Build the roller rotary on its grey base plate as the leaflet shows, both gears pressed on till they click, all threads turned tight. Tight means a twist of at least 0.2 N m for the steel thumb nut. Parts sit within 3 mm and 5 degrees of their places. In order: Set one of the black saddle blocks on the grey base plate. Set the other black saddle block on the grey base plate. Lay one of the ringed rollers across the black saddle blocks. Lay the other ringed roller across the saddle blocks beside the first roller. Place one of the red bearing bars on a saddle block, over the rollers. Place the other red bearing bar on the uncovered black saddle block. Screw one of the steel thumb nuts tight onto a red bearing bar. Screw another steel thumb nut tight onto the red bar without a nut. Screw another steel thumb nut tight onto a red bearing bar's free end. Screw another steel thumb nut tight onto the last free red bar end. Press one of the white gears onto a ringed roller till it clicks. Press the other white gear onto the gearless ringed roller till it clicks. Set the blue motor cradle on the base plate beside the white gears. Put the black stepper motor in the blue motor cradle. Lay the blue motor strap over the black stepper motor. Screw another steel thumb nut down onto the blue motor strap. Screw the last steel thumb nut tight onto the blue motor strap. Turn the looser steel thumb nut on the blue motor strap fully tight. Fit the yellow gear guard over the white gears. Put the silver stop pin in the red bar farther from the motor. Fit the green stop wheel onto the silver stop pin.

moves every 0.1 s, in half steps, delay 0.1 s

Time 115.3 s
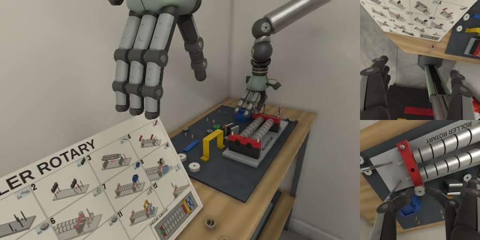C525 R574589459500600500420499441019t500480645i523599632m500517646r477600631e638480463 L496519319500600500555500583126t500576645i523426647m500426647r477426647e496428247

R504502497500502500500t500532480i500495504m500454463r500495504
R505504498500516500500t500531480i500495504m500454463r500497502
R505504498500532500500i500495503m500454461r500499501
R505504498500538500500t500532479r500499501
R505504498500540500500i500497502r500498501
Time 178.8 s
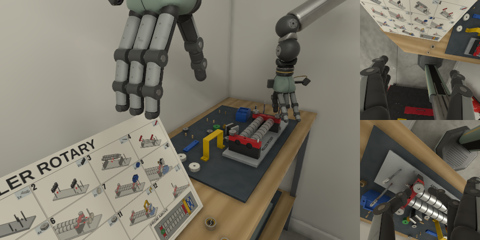C525 R592587444500600499503499400034t500473645i523599633m500525647r477603629e653477461 L496519319500600500555500583126t500576645i523426647m500426647r477426647e496428247

R418472512496548500500i500504496
R402482512493560501500m500501500
R402492512493568501500
R410496509494570499500i500504496
R417496509494570499500e427504500
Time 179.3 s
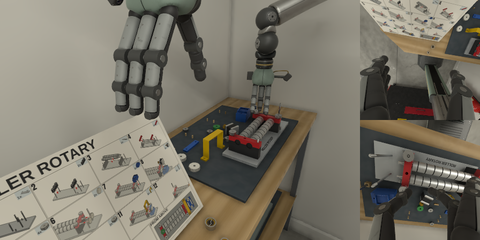C525 R569581448498600494453494412033t500474645i523598633m500525647r477603629e634478463 L495519319500600500555500583126t500576645i523426647m500426647r477426647e496428247

R420496508491570500500
R419498510492570498500
R422504509492568498500i500504496
R419510510490570497500
R422516509490570494500
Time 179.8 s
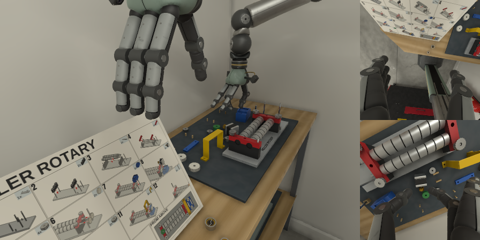C525 R546581451495599489409491460033t500474645i523598633m500525647r477603629e616482461 L496519319500600500555500583126t500576645i523426647m500426647r477426647e496428247

R427532507490570494500
R433550509491570495500i500504496
R448570507490566492500
R461582504490562492500
R476574502494548494500
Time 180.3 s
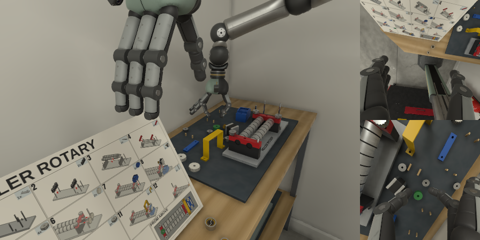C525 R529592453493598483402496517033t500474645i523598633m500525647r477603629e601491454 L496519319500600500555500583126t500576645i523426647m500426647r477426647e496428247

R485554503497530498500
R493530501498516499500i500504496
hold
R503500499
hold
